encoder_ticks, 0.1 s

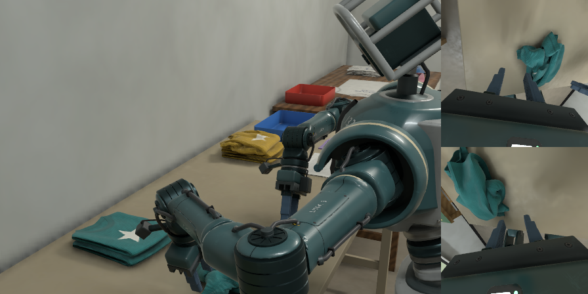R joints 70 51 -86 137 -99 65 85, 277 -62 99, -8 46 -88, -4 -89 -46, 40. L joints 62 82 -69 124 102 -71 37, 344 266 113, -1 -41 -91, 0 -91 41, 41. Torso joints 356. Base. Camera -92 1110 676, 40 -86 -30, -90 -43 0
2849,2623,1072,3603,919,2782,3016,40,2749,2980,1257,3455,3207,1242,2471,41,356,0,0,2048

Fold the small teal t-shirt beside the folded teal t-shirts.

2832,2617,1063,3607,898,2768,3026,40,2736,2995,1252,3459,3212,1261,2454,41,356,0,0,2048
